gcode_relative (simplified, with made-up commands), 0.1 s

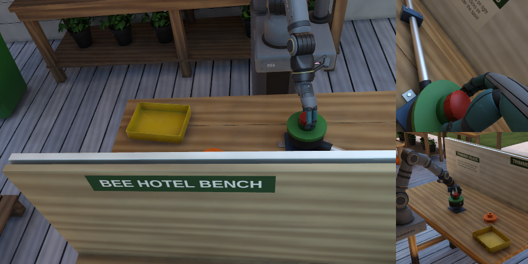R 510 47 120, -1 -1 -100, 99 11 -1, 53, tips 13 6 104, 18 72 106, 4 72 106. Base. Camera 1263 -109 918, -65 -16 -74, -9 99 -13

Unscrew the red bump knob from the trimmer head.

G91 G1 X0.0 Y0.0 Z0.0 A0.1 B-0.1 C-5.3 S53.7
